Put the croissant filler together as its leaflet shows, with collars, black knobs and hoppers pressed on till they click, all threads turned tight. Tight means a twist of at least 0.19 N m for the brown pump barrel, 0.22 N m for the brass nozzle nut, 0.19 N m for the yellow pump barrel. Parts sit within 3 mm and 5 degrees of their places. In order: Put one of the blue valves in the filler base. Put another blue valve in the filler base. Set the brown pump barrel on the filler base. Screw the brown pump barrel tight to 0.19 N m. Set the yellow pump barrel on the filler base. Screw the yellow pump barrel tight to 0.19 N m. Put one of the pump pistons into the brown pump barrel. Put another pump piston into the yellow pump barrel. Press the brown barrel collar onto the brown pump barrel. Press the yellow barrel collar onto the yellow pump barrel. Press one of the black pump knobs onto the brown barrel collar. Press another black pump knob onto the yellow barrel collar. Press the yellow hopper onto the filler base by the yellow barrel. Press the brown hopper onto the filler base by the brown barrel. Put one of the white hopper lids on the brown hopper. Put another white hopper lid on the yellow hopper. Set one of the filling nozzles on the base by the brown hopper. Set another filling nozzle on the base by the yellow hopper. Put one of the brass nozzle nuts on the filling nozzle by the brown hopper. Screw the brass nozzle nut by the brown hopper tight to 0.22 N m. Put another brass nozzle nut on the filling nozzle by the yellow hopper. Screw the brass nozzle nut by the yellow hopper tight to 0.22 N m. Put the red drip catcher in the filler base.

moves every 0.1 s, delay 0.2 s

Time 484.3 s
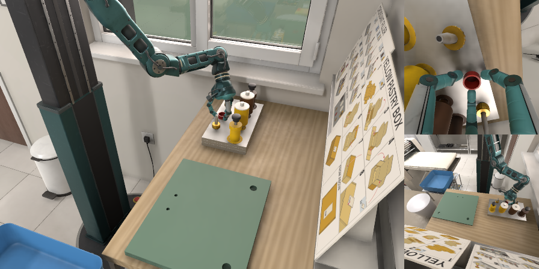C538 R523687524500600500464500593045t500470652i527515652m473516652e459621508

R500483499t500490501i509505501m492505501
R496472494500499500500t500486500i512507500m489507500
R489463484500498500500
R482461473500497500500
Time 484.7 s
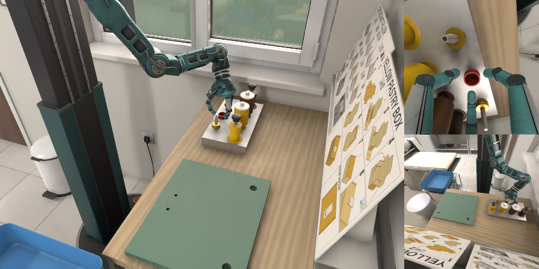C538 R522681523500600500464500593062t500460653i534520653m466520653e458622507

R476464464500497500500i502501500
R473469459500497500500
R473472456499496501500
R476474455499496501500
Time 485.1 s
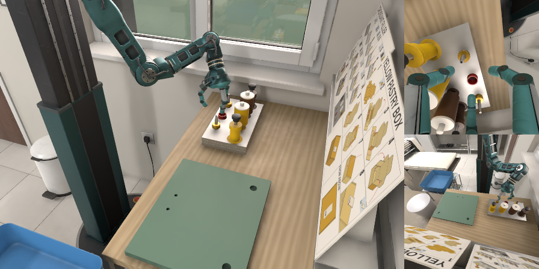C538 R515667512501600501460500592075t500454652i540523652m461523652e451626502

R480474454499496501500
R485473453500496500500
R490471452500496500500
R496471452499496500500
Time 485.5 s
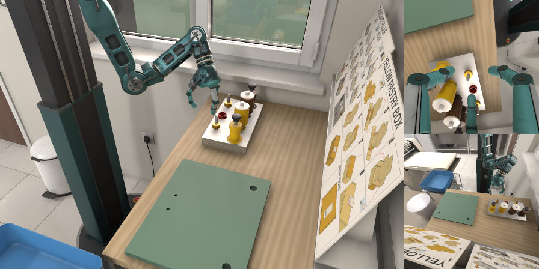C538 R505656493500600500455500589075t500454652i540523652m461523652e442630494

R502471451499497501500
R505474453
R507479456499503500500
R506487465499506500500
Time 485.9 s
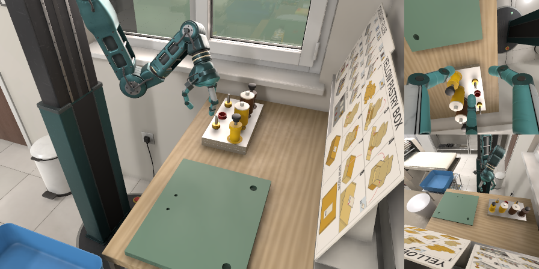C538 R504644473500600501451499587075t500454652i540523652m461523652e444629488

R503496481499507500500
R500502494499505500500
R499503500499503500500
R500501501
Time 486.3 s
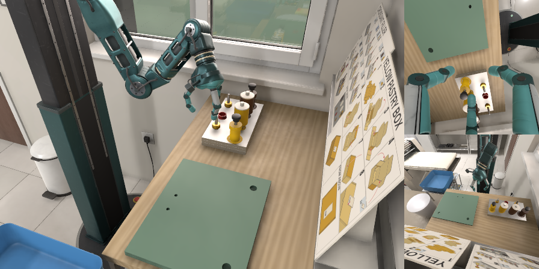C538 R505640461500600500458500591075t500454652i540523652m461523652e450627483

hold
hold
hold
hold
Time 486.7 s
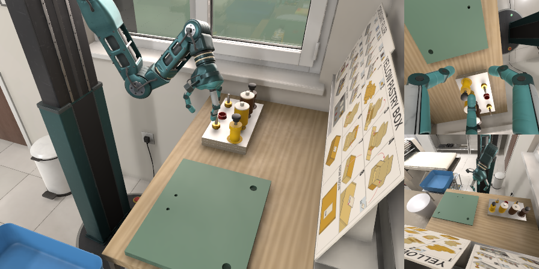C538 R505640461500600500459500591075t500454652i540523652m461523652e450627484

hold
hold
hold
hold
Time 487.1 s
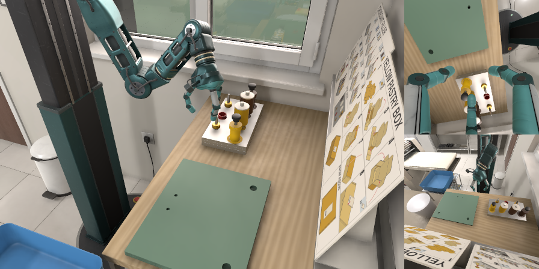C538 R505640461500600500459500591075t500454652i540523652m461523652e450627484

hold
hold
hold
hold
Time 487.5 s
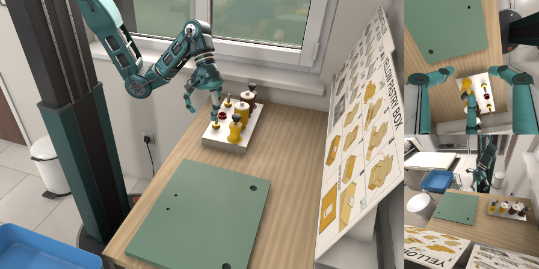C538 R506640461500600500459500591075t500454652i540523652m461523652e450627484

done
